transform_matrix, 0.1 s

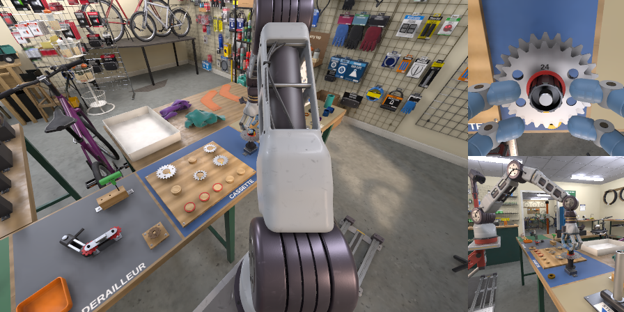R 695 -461 129, -1 0 -100, -1 -100 0, 38, tips 18 -28 130, 18 27 130, -18 27 131, -18 -27 131. Base. Camera 212 132 631, 54 -52 -67, -70 -72 0
matrix: 1.000 -0.005 -0.006 0.695 -0.005 -1.000 0.002 -0.461 -0.006 -0.002 -1.000 0.129; gripper: 0.038; thumb: 0.018 -0.028 0.130; index: 0.018 0.027 0.130; middle: -0.018 0.027 0.131; ring: -0.018 -0.027 0.131
base: 0.000 0.000 0.000

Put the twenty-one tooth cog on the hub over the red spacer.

matrix: 1.000 -0.005 -0.007 0.696 -0.005 -1.000 0.003 -0.462 -0.007 -0.003 -1.000 0.139; gripper: 0.039; index: 0.018 0.028 0.130; ring: -0.018 -0.028 0.131
